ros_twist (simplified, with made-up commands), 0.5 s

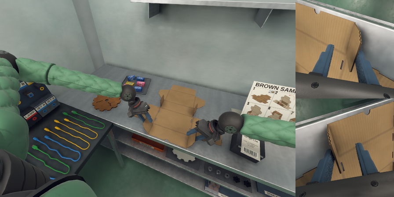R 533 -84 68, 3 52 -85, 6 85 52, 40. L 552 174 66, -3 -52 -85, 6 85 -52, 40. Base. Camera 139 28 655, 69 24 -68, 33 -95 0

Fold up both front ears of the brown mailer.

right_twist: {linear: {x: 0.008, y: 0.103, z: -0.012}, angular: {x: -0.05, y: 0.01, z: 0.00}}
right_gripper: {position: 0.040}
left_twist: {linear: {x: -0.007, y: -0.102, z: -0.011}, angular: {x: 0.05, y: 0.00, z: 0.00}}
left_gripper: {position: 0.040}
cmd_vel: {linear: {x: 0.000, y: 0.000}, angular: {z: 0.000}}
